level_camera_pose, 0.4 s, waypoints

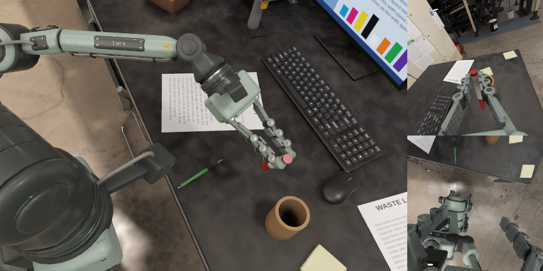R -94 384 61, 0 100 0, 43 0 -90, 116. L 159 493 244, 67 43 -61, -72 17 -67, 15. Camera 736, 4 87 49, 100 -4 0
R477596265500600500543500410116 L540623311567543439428517433015

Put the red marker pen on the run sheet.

L527628329546571446412527460000
